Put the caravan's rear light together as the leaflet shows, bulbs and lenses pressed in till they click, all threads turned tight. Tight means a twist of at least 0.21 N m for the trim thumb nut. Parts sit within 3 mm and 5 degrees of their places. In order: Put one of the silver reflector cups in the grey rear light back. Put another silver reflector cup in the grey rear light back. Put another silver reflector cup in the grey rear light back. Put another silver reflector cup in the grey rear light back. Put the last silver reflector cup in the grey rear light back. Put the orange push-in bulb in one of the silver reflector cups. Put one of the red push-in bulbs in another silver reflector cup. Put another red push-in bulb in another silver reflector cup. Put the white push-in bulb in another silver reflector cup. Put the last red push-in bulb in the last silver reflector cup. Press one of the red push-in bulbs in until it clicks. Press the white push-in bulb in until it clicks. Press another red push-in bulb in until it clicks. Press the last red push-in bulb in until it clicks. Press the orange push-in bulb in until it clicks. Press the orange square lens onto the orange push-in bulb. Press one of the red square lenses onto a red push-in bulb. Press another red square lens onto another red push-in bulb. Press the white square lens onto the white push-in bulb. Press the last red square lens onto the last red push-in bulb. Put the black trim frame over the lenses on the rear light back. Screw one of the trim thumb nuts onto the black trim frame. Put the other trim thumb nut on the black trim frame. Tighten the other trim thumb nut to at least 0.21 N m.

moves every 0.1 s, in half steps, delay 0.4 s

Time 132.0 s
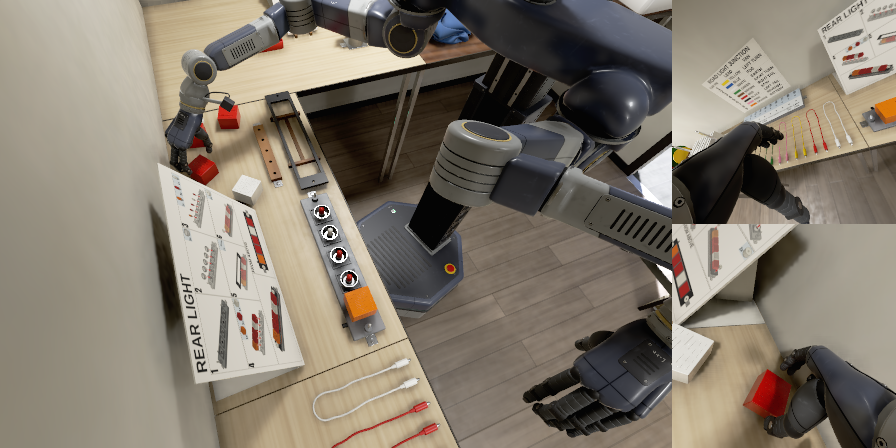C560 R413681404500600499446500416069t515504624i524589625m507589625r490540566l479539560e482620479 L582623265500600500579500561096t515512623i521394624m504394625r487393622l472396602e549584325

hold
R504498499
R503498497
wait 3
R504510500
R504522499
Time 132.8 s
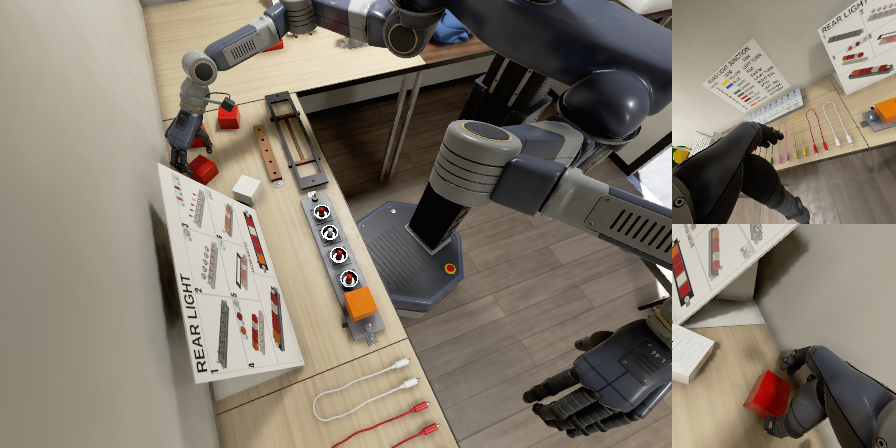C560 R413681403500600500446500416069t515504624i524589625m507589625r490540566l479539560e482620479 L582623265500600500579500561096t515512623i521394624m504394625r487393622l472396602e549584325

R502528499
R502526499t500506500i500496500m500496500
R503516501t500507500i500495500m500495500
R503506501t500506500i500495500m500495500
Rt500505500i500495500m500495500
Rt500505500i500495500m500495500
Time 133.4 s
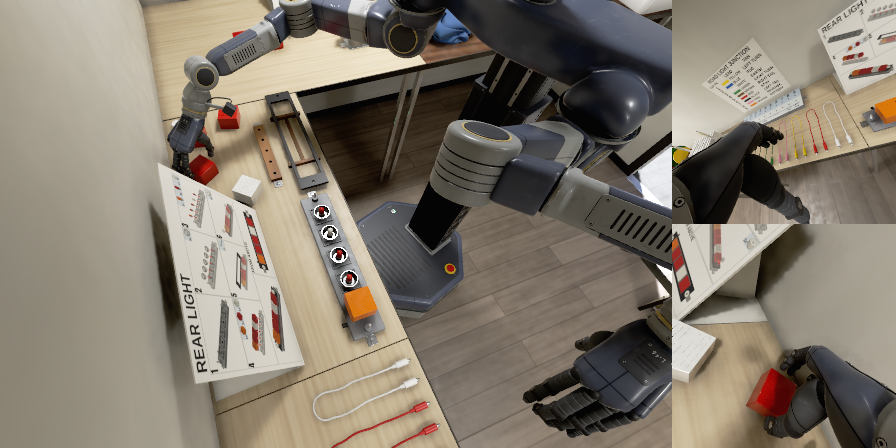C560 R413685403500600500446500416069t515504624i524589625m507589625r490540566l479539560e483622478 L582623265500600500579500561096t515512623i521394624m504394625r487393622l472396602e549584325

Rt499500500i500495500m500495500
Rt500510500r500500499l500500499
Rt501522497i499492499m499492498r500500497l501500497
R503496501t503532494i499488498m499488497
R503476501t503530494i499487498r500500497l501501497
